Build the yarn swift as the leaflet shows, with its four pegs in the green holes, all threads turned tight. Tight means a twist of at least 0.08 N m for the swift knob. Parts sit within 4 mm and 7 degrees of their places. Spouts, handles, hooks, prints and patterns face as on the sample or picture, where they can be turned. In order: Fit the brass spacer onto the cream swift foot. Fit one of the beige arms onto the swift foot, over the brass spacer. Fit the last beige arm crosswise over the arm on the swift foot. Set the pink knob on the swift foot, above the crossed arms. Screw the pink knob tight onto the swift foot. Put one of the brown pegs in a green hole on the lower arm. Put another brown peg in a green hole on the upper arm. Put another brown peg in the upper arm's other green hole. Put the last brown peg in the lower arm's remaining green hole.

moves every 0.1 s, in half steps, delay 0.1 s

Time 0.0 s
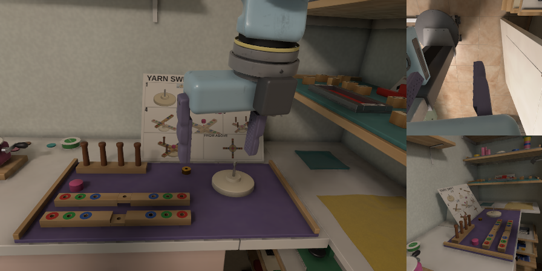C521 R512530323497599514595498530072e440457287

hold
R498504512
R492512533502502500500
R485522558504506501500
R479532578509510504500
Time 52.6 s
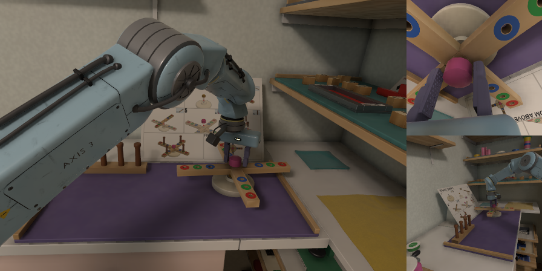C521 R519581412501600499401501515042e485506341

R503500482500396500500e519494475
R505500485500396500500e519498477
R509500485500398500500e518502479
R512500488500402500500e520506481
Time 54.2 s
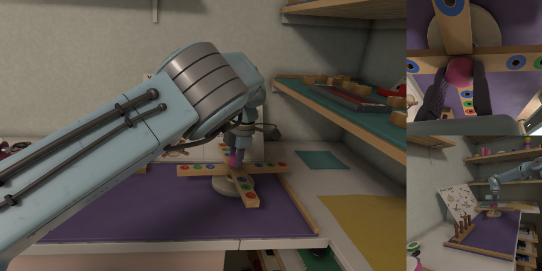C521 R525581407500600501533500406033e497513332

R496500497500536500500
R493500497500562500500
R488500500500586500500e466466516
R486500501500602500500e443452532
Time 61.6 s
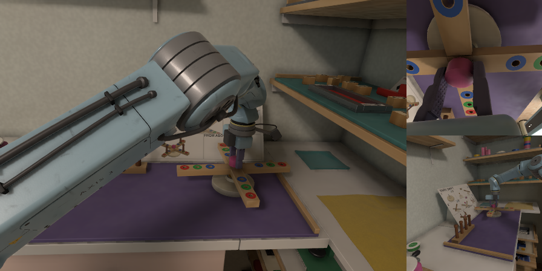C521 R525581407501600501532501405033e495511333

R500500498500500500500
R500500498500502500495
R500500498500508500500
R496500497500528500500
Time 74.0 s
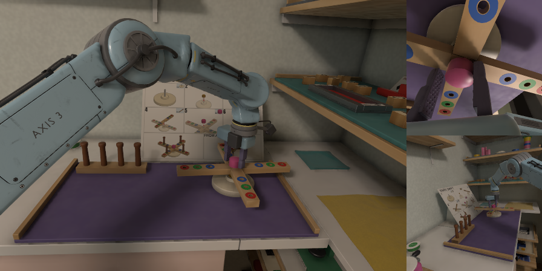C521 R527581407501600500567500426042e467507355

R507500507500436502500
R508500514500410500500
R506500513500396500500
R503500515500390500500
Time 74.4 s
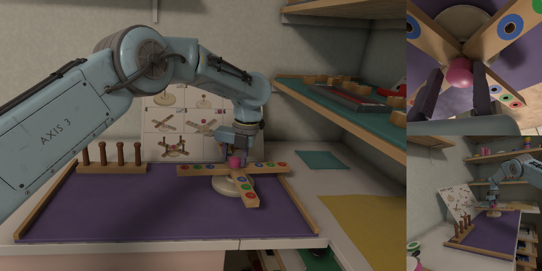C521 R528581410499600501598501481042e472509353

R501500518500390498500
R495500517500392498500
R493502515500392500500
R490502512498392500500
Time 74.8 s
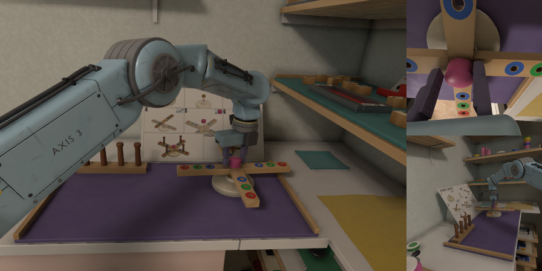C521 R527581414499600501581501559042e476512353

R488500510498390498500
R482498507500388498500e512494490
R483500505500388500500
R484500501500388500500
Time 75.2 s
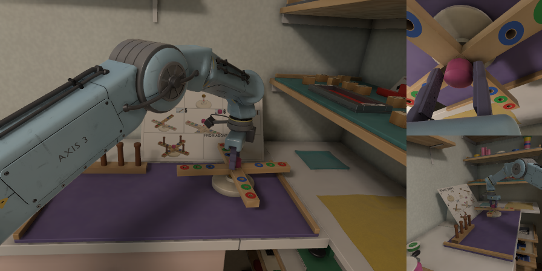C521 R524581415499600500509501600042e478512351

R480500498500386500500
R481500492500386500500
R486500489500386498500
R488500486500386498500
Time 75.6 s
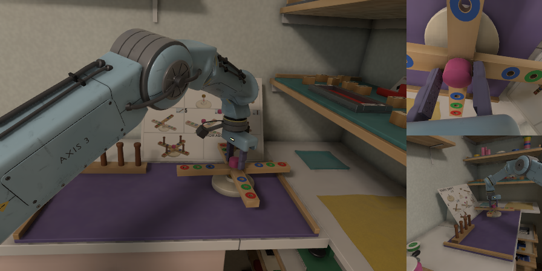C521 R520581414500600499431500572042e479508347

R491500482498386498500
R495500483498388500500e520488471
R499500482500390500500
R504500480500392500500
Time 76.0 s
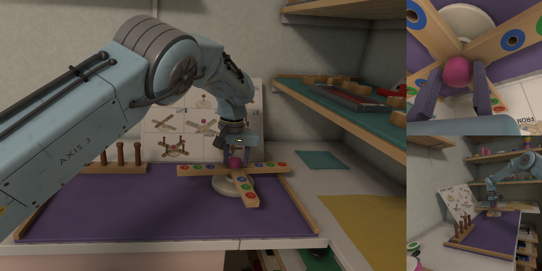C521 R519581410501600499400501496042e483505342

R503500482500394500500
R507500487500396500500
R513502486500396500500
R514502490500404500500
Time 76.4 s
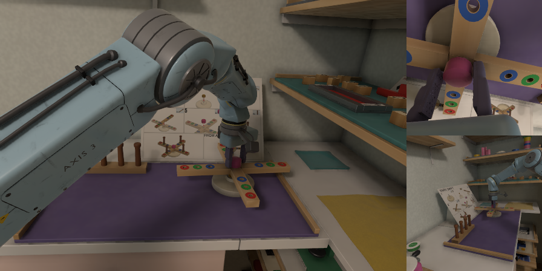C521 R520581407501600500434500425042e487505337

R513500496500422500500
R508500500500444500486
R504500501500474500500
hold
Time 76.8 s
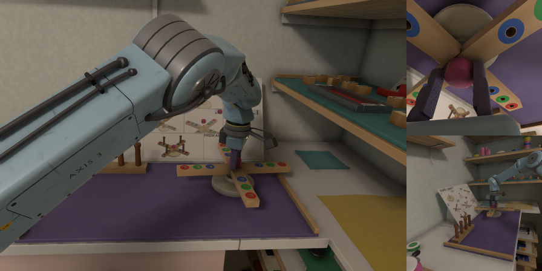C521 R522581407501600500470500404033e490506336

hold
hold
R500500498500500500495
R498500500500512500500e505502495
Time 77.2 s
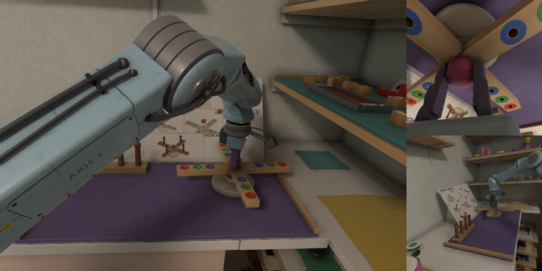C521 R522581407501600500471500404032e489506336

R496500501500536500500
R491500502500562500500e482490511
R489500506500586500500e470484521
R488500510500600500500e469488523
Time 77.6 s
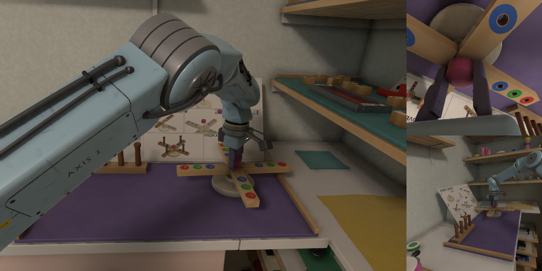C521 R521581408501600500433500425032e487505338

R490500512500606500500
R493500515500606500500
R495500515500606500500
R499498516502610500500
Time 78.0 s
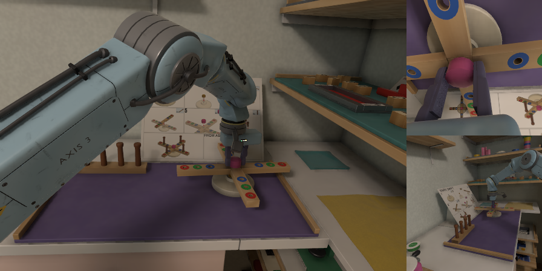C521 R520582410501600499401501486032e483505342

R501498516502610500500
R505498517500610500500
R507498516500610500500
R510498514502610500500
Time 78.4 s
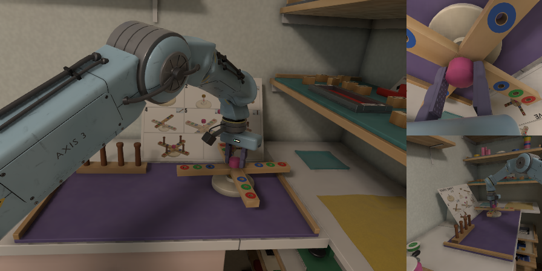C521 R520582413500600498423501563032e478507347

R512498510502610500500
R513498508502610500500e500516512
R513498505502610500500e502514511
R514498503502608500500
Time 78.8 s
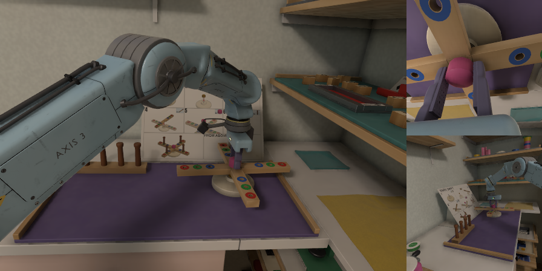C521 R524582415500600499506501600032e476511352

R513498498502608500500
R513498496502610502500
R511498494502610502500
R508498491502610500500
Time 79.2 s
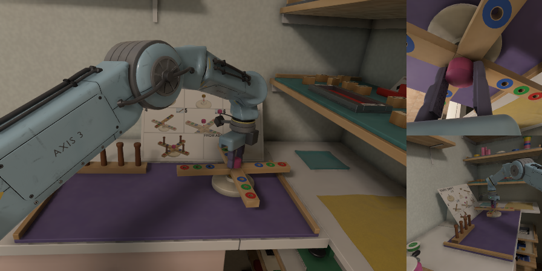C521 R527582413499600500578501563032e475512354

R506498489500608500500
R502498488500604500500
R500498492502584500500
R499498494502566500500
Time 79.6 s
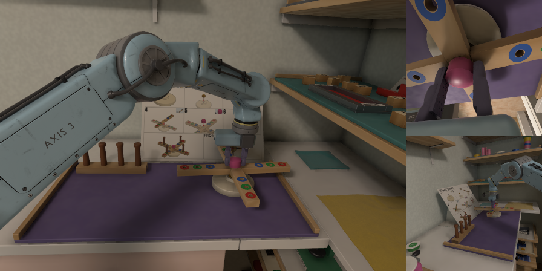C521 R528582410500600501600500494032e471510355

R499498496500550500500
R496498497500538500500
R496498497502534500500
R496498499502534502500
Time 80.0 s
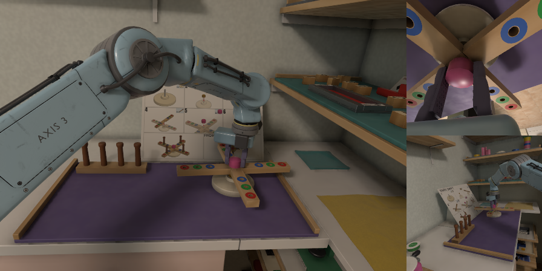C521 R528582409500600501594500465032e469510356

R496498499500534502500
R496498499502534500500
R496498499502534500500
R496498499502530502500
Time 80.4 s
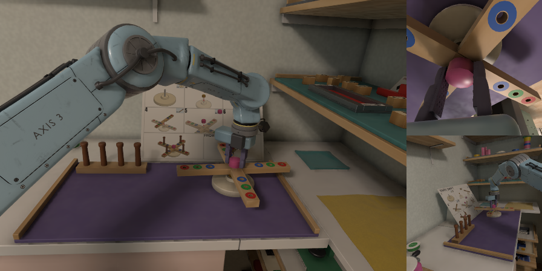C521 R527582408500600501580500440032e466509357

hold
R498498502500504500500
hold
hold
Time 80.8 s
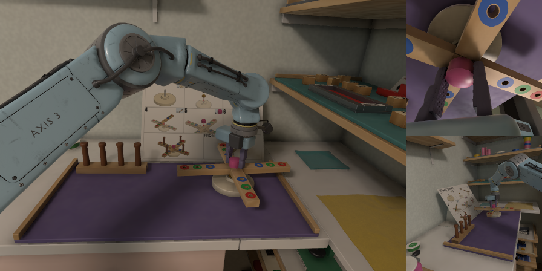C521 R527582408501600500575500434032e466509357

R500500500500500500500
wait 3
R500500500500498500510
hold
R500500500500500500500
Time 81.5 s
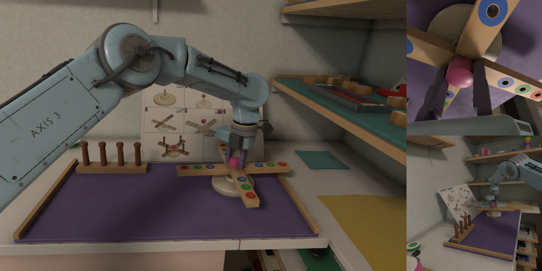C521 R527582408501600500575500434034e466509357

hold
R500500502500498500500
R502500502502484500500
R503498505502468500500
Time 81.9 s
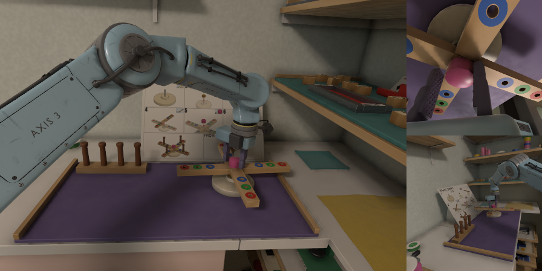C521 R527582408501600501576500435042e466509357

R505498507500452500500
R504500509498442500500
R500500508500448500500
R497500506500460500486
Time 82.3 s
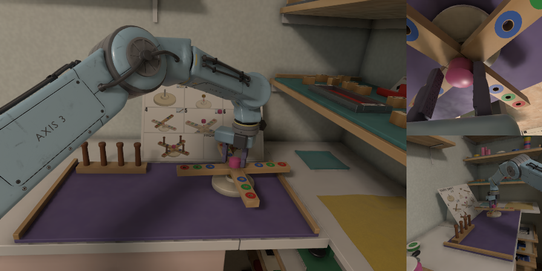C521 R528582409500600501594500467042e469510356

R497500506500478500500
hold
hold
R498500502
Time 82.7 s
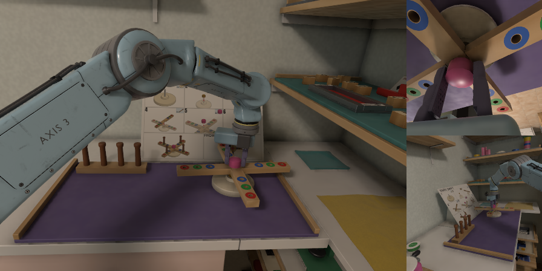C521 R528582410500600501598500481033e470510356

R498500502500500500494
R498500502500502500500
R496500499500514502500
R496500497500524502500
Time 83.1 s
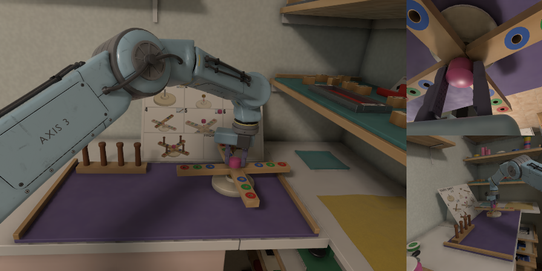C521 R528582410500600501598500480033e470510356

R496500497500528500500
R496500497500530500500
R494500497500530502500
R494500497500528502500
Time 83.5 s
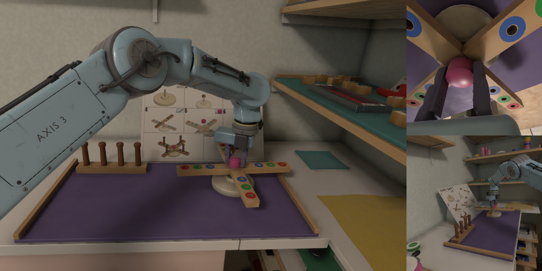C521 R528582409500600501592500460033e468510356

R496500499500518500500
hold
hold
R496500499502514502500
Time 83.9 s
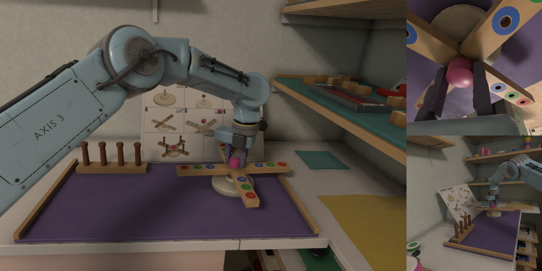C521 R528582409500600501587500451033e467510357

R494500499502526502500
R494500499500530500500
R494500499500530502500
R494500499502530502500
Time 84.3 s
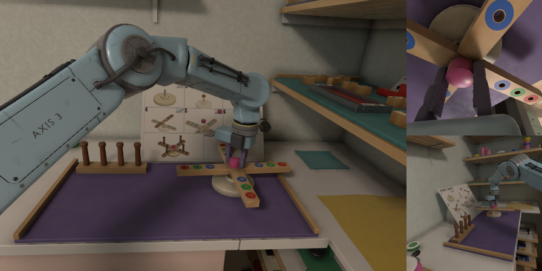C521 R527582408500600501578500437033e466509358

R494500499500526500500
R494500501500518500500
hold
hold
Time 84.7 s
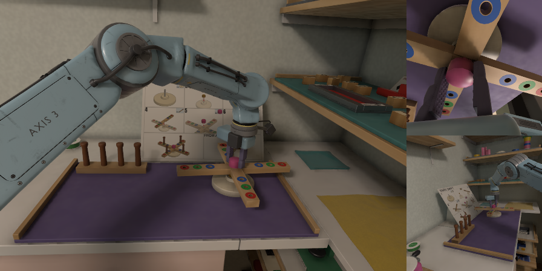C521 R527582408501600501567500426033e464509358

R500500500500500500500
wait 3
R498500500500500500510
R498500500500500500509
hold
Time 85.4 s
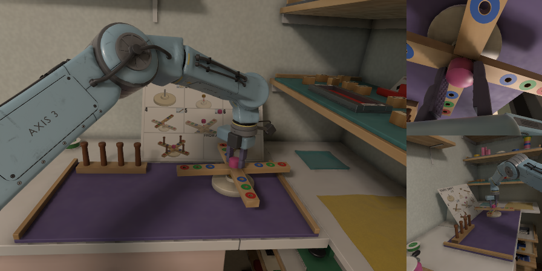C521 R527582407501600501567500426035e464509358

R500500502
hold
R500500502500488500500
R502500502502472500500
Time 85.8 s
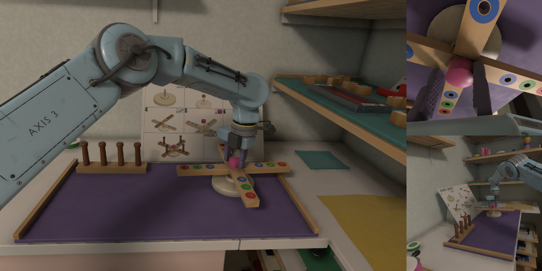C521 R527582407501600500568500427042e465509358

R505500507502456500500
R504500509500444500500
R502500509500446500500
R499500508500456500487
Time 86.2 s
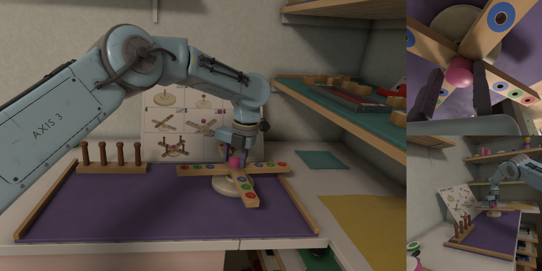C521 R528582409500600501589500454042e468510356

R497500507500474500500
hold
hold
hold
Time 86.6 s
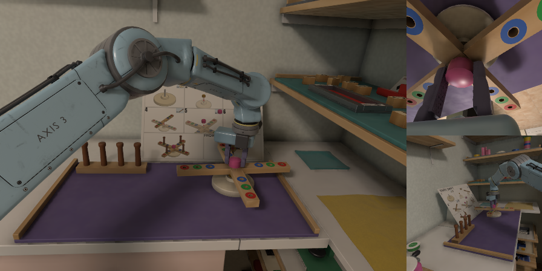C521 R528582409500600501595500469033e469510356

R496500501500510500494
R496500499500522502500
R496500499500528502500
R494500499500530500500
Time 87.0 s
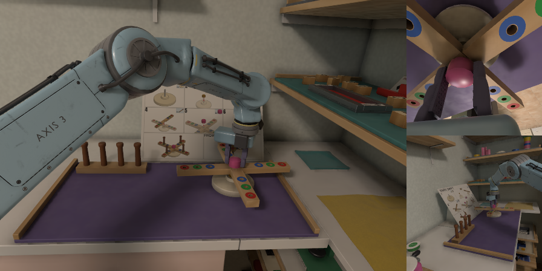C521 R528582409500600501592501460033e468510357

R494500499500530500500
R494500499500528502500
R494500499500520502500
R496500501
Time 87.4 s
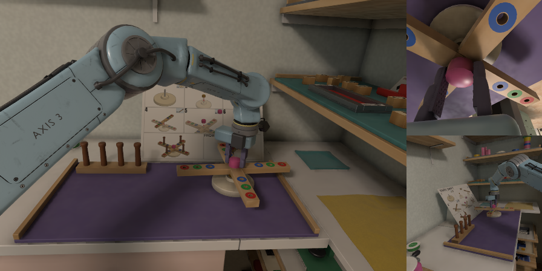C521 R527582408500600501582500443033e466510357

hold
hold
R496500501502514500500
R494500499502526500500
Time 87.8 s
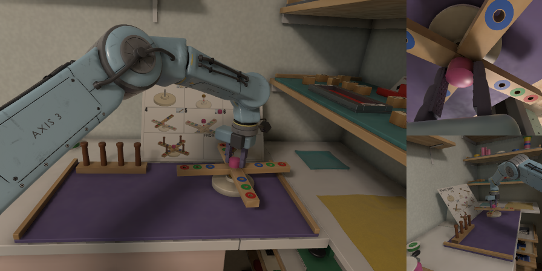C521 R527582408500600501580500440033e466509358

R494500499500528502500
R492500500500528502500
R492500500500530500500
R492500500502528500500
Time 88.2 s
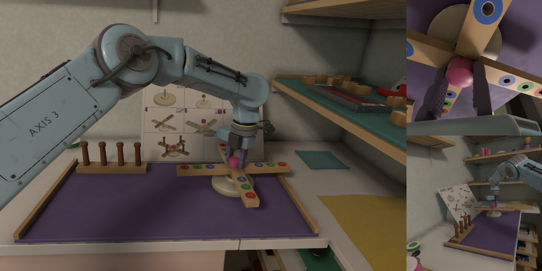C521 R527582407501600501566500425033e464509359

R494500501502518502500
hold
hold
R500500500500500500500
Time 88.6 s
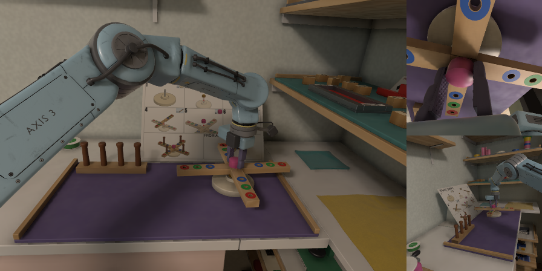C521 R527582407501600501558500419033e463509359

hold
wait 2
R498500500500500500510
R498500500500500500509
hold
